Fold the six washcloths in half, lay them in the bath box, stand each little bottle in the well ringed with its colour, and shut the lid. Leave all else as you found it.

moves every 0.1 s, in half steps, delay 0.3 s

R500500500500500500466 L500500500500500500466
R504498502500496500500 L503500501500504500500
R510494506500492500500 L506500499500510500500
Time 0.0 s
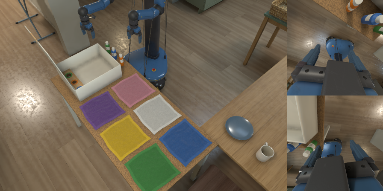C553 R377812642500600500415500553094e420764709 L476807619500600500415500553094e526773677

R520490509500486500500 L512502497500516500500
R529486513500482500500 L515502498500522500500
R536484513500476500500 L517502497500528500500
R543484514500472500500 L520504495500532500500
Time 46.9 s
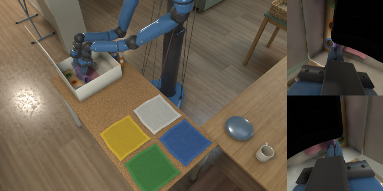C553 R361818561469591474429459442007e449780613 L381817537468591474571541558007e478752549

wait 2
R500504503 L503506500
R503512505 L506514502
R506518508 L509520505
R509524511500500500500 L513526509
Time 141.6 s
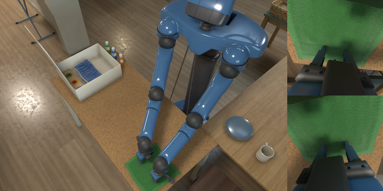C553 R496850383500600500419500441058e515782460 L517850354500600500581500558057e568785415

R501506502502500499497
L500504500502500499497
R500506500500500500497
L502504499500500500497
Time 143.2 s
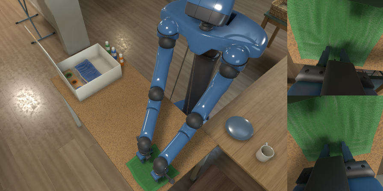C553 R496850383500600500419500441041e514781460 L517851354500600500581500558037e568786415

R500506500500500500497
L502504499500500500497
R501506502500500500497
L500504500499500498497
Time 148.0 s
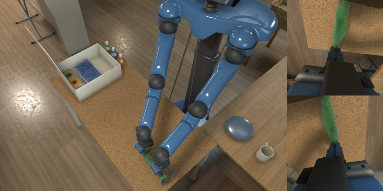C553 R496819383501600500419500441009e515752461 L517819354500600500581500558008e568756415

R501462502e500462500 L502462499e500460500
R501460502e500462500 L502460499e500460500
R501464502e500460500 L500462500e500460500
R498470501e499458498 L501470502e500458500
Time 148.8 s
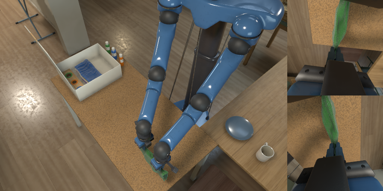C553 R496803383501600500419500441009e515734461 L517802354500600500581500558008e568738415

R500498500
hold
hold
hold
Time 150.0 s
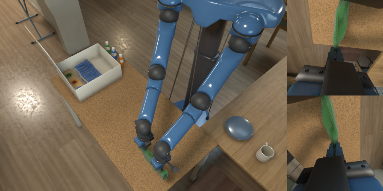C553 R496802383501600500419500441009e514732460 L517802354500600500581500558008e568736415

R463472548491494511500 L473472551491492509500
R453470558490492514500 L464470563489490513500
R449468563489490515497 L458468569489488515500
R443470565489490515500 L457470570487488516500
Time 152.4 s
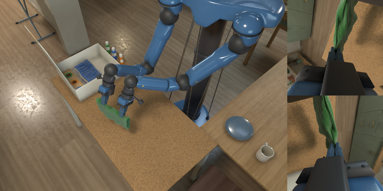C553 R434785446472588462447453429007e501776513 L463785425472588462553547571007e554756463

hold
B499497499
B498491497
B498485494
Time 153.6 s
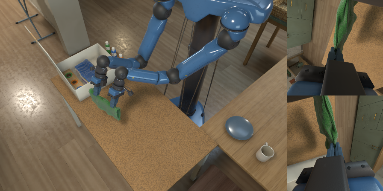C553 R418785466470588463444453431007e488776530 L446785444470588464556547569007e539756478

R498500501 B491450481
B490449480
B490449481
B491450481
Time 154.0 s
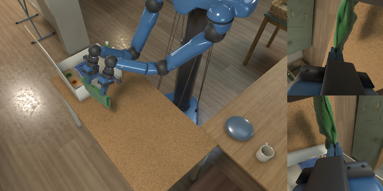C553 R401785491469588465441453434007e475776551 L428785467468588465559547566007e522756496

B491451481
B491454482
B492457484
B493461485
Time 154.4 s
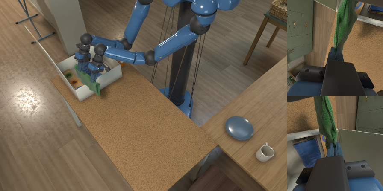C553 R384785520467588467437453438007e461776575 L409785494466588467563547562007e505756517

B493464486
B494469488
B496475491
B497481493
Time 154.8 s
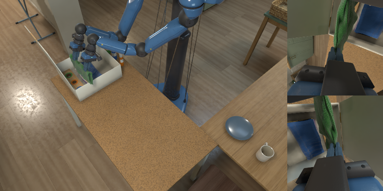C553 R370785546465588469434453441007e450776596 L394785519465588469566547559007e492756537

B497486494
B498492497
hold
hold
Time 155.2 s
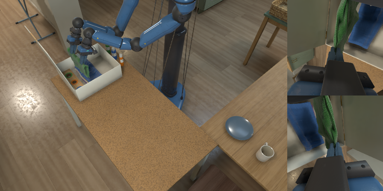C553 R363785561464588470432453444007e444776609 L386785533464588470568547556007e484756548

hold
hold
hold
hold
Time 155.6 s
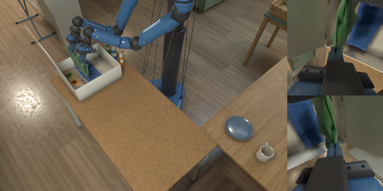C553 R362785564464588470432453444007e443776611 L385785536464588470568547556007e483756550

R500500503500500500500 L500500503500500500500
hold
R501498498 L501498498
hold
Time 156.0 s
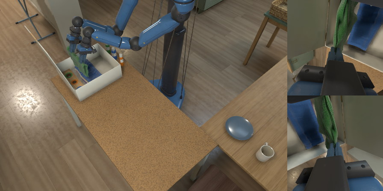C553 R362785563464588470432453444007e444776611 L385785535464588470568547556007e483756550

hold
hold
hold
hold
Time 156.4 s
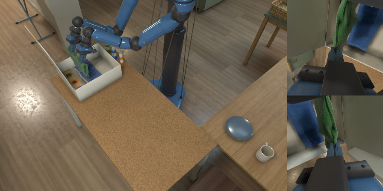C553 R362785563464588470432453443007e443776611 L385785535464588470568547557007e483756550

hold
hold
hold
R492500504501502498500 L493498502501502498500
R482502506503502497500 L485500503501502496500
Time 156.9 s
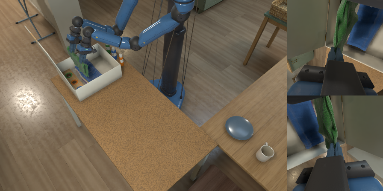C553 R362785563464588470432453443007e443776611 L385785535464588470568547557007e483756550

R482512503504502495500 L483512501502500494500
R486526501504502495500 L487526502505500494500
R494542500503502497500 L494540500504502495500
R500550500503500497500 L498548499
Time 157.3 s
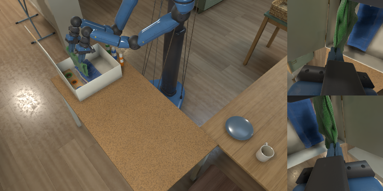C553 R360785564465589472431455443007e442775611 L382785536465589471569545557007e481754550

R502548501 L503548500501500498500
R500540500 L503542500501500498500
R500532500500502500500 L503534500
R502524501 L503526500
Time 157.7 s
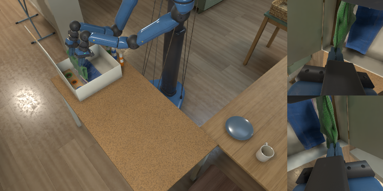C553 R359795564468591474430459442007e442775611 L381795536468591474570542558007e479752550

R503518503 L502518501
R503516503 L503516503
R506520505 L509520505
R511526509 L512526508
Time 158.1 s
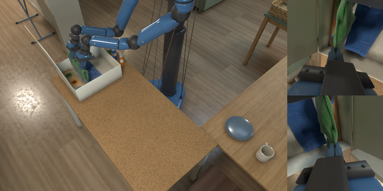C553 R359802564468591474429459442007e444776612 L381802536468591474570541558007e480753549

R517528514 L517528511
R520528517 L520528517
R523528519 L524528521
R524526521 L527526520
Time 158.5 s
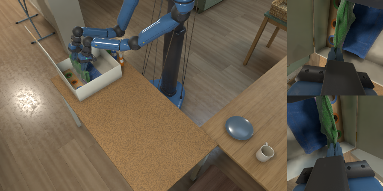C553 R360807565468591474430459442007e447778614 L383807537468591474570541558007e481755550

R526526522 L527526520
R526526522 L526526519
R524526521 L526526519
R526524519499500502500 L526526519497500500500
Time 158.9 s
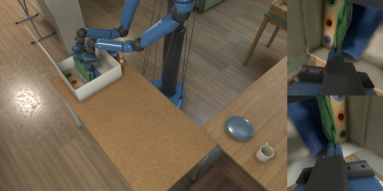C553 R366813569468591474430459442007e453781617 L388813542468591474570541558007e486760552

R526524519 L526524519
R526526522 L527524520
R523522519 L524522518
R520518517 L521518515
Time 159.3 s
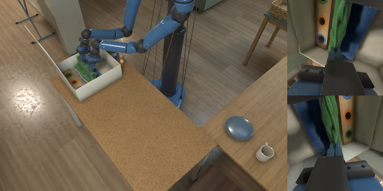C553 R371819574467591473430458442007e460784621 L394819546468591473570542558007e492765554

R515514513 L517516511500502500500
R512512510 L511512509
L506506505
hold
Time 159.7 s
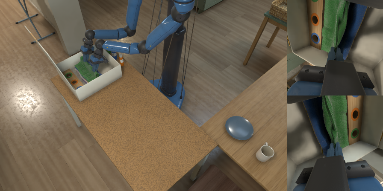C553 R376824578467591473430458442007e467786624 L399823550468591473570542557007e497769555

L501498498
hold
R500500500500502500523 L501500498500500500523
hold
hold
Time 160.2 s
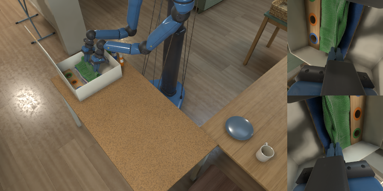C553 R377825579467591473430458442007e469786625 L400825551467591473570542557007e498770555

hold
hold
hold
hold
hold
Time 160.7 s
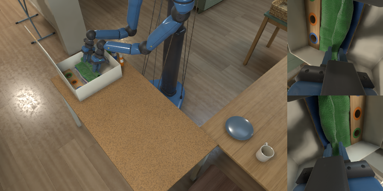C553 R377825579467591473430458443030e469786625 L400825551467591473570542557030e499770555

R503498503 L503498503
R512498510 L514496512
R523494519500498500500 L524494521
R532476524503498497500 L530476526503498497500
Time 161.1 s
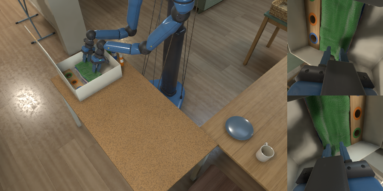C553 R377825579467591473430458443030e469786625 L400825551467591473570542557030e499770555

R533454526505500494500 L532454527505498494500
R526432519505500494500 L524432521505500494500
R517422511505502491500 L519424511505500491500
R516442509501512490500 L520442498505500491500
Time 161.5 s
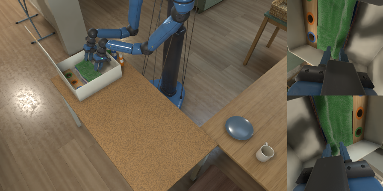C553 R382822582468591474430459442030e473787627 L405822554468591474570541558030e502772556

R518468510498522490500 L526468485506500492500
R522484511494528492500 L540486468506500492500
R525492511491532492500 L554494454505500494500
R528496513490532494500 L564498447504500495500
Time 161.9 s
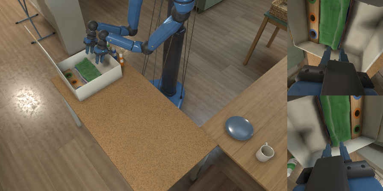C553 R387808586472593477425464444030e470786626 L410808557473594477572535560030e502772557

R528498513490532494500 L569498443503500497500
R528498513491532492500 L572500443502500494500
R528498513491532492500 L572500443502498494500
R531500513491532492500 L571500445503496497500
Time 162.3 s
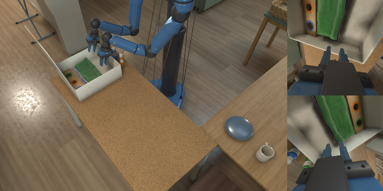C553 R391806588473594478414466462030e474787628 L419806550477595481574530561030e509777552

R535500511489532491500 L574502447501492498500
R538502511491532492500 L577502447498490499500
R539502510491530492500 L577500447498490499500
R538500508491530492500 L577502447498490499500
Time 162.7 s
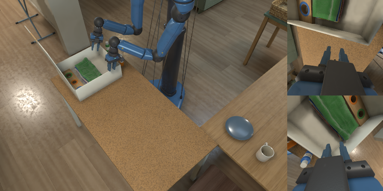C553 R398806591472593477405470491030e481787630 L437806536480597484574526562030e521782547

R538502508491530492500 L577504447500490500500
R540504508491530492500 L575504446500490500500
R543502511492528494500 L575502446498490499500
R545502512492530494500 L577502447498488499500
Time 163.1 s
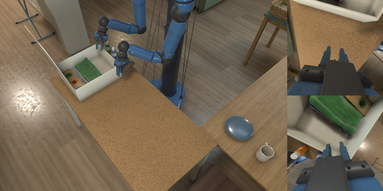C553 R407806593472593477404476516030e489787634 L454806524481597482569526568030e535786545

R546504513491530492500 L577504447498486499500
R548508515488530492500 L574508444498484499500
R550510516488532492500 L572510443500482500500
R553514518490532494500 L572510443500480500500
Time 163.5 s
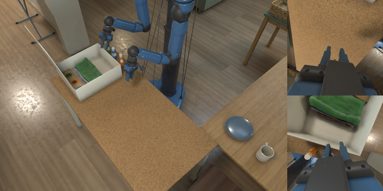C553 R416807596472593478410482539030e499786638 L471807512483597481563526573030e548787547

R554516520490532494500 L571512445498480499500
R550514519491528492500 L564512449498482499500
R545514518492524494500 L554512454498486499500
R536512513493520496500 L542510463498488499500
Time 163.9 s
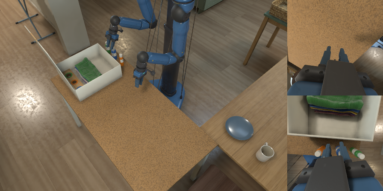C553 R427809599471593476421491561030e512781645 L487809499485597479553526581030e556787551

R526510509495514496500 L529508472498490499500
R513506506 L514504486
R502502501500502500500
R500500500
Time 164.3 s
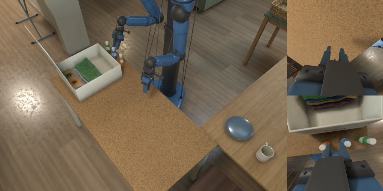C553 R437812603471593476434499575030e524775652 L500811490488597477543526586030e558787555

hold
L500500500
hold
L501500498
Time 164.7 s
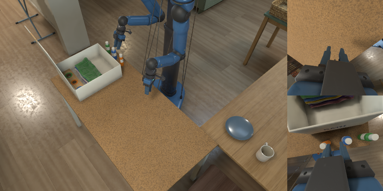C553 R439813604471593476437500578030e526773653 L502812488489597476542526587030e558787555

hold
hold
hold
B500498500
B500489500
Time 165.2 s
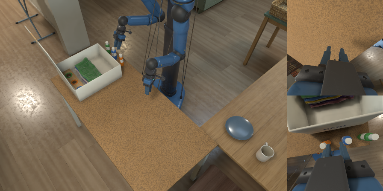C553 R439813604471593476437500577030e526773653 L502812488489597476542526587030e558787555

B499477500
B498465500
B498458500
B498453500
B498453499
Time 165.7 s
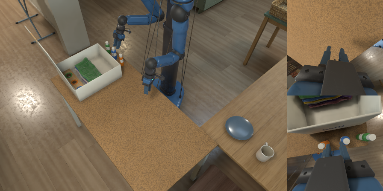C553 R437813606470593477437499577030e523773657 L500813490489597477542526587030e555787559

B498457499
B498464500
B498473500
B499484500
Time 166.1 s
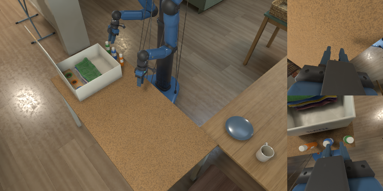C553 R424813624471593476437500578030e511773673 L486812508489596476542526587030e543787575

hold
hold
hold
hold
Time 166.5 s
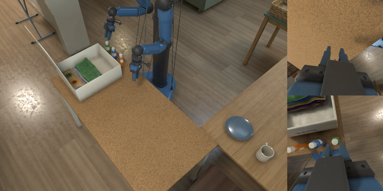C553 R416813635471593476437500578030e504773683 L479812518489596476542526587030e536787585

L499498502
hold
hold
hold
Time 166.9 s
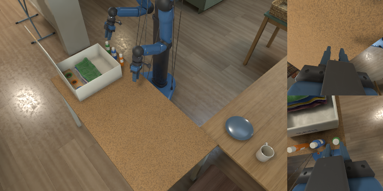C553 R417813633471593476437500578030e504773683 L480812517489597477542526587030e536787585

hold
hold
R498508499500500500532
R495520496499500502500
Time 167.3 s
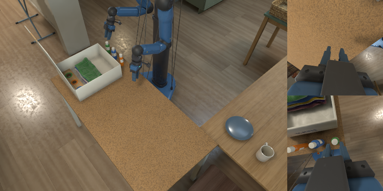C553 R416813634471593476437500578030e504773683 L479812518489597476542526587030e536787585

R494530495
R492536494499500502500
R491544492497500503500
R492550491
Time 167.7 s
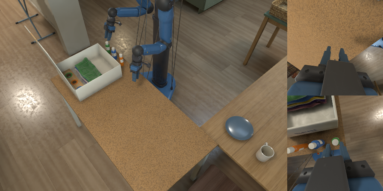C553 R416815633470592476437500578030e504773683 L479812517489597476542526587030e536787585

R491552492499500502500
R491552492
R492548494
R494540495
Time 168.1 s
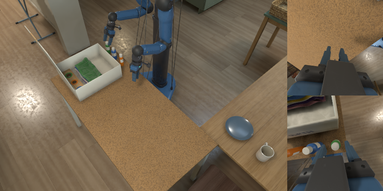C553 R414825632469592475437500578062e503774684 L479812517489597476542526587030e536787585

R495530496
R497522497
R498512499
hold
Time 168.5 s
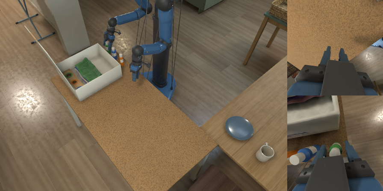C553 R413836630469592474437500577062e501775683 L479812518489597476542526587030e536787585

hold
R502498501500500500497
hold
R500500500
hold
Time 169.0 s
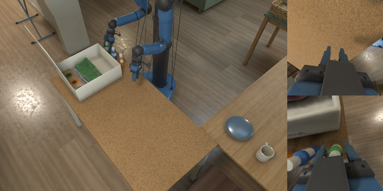C553 R412839630469591474437500577062e500775683 L479812517489597476542526587030e536787585

hold
R500500500500500500497
hold
R500500500500500500497
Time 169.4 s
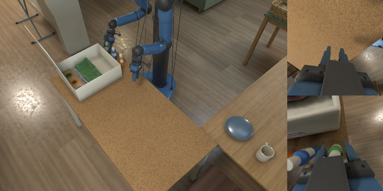C553 R412839630469592474437500577059e500775683 L479812517489597476542526587030e536787585

hold
R500498500500500500497
hold
R500500500500500500497
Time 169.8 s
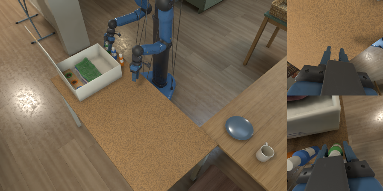C553 R412839630469592474437500577053e500775683 L479812518489597476542526587030e536787585

hold
R500500500500500500497
hold
R499500502500500500497
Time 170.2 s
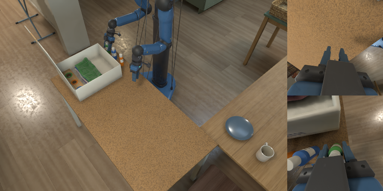C553 R412839630469592474437500577047e500775683 L479812517489597476542526587030e536787585

hold
R500500500500500500497
hold
R500498500500500500497
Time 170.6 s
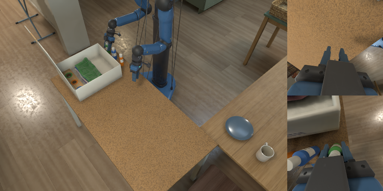C553 R412839630469592474437500577041e500775683 L479812517489597476542526587030e536787585

hold
R500500500500500500497
R500500500500500500497
R500498500500500500497
R500498500500500500497
R500500500499500502497
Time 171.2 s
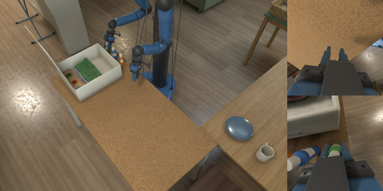C553 R412839630469592475437500577037e500775683 L479812517489597476542526587030e536787585

R500500500499500502497
R503498500500500500497
R503500500501500498497
R500500500500500500497
R499498502500500500497
hold
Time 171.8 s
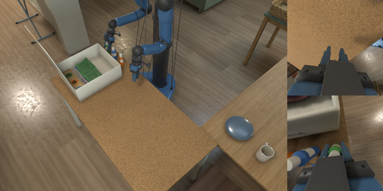C553 R412839630468591474437500578037e500775683 L479812517489597476542526587030e536787585

R500500500500500500497
R500498500500500500497
R498482499500500500497
R497466497
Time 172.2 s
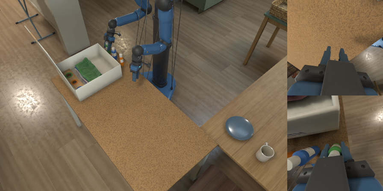C553 R412839630469591474437500578037e500775683 L479812517489597476542526587030e536787585

R497450497
R494434495
R491420492501500498500
R486414488504500495500
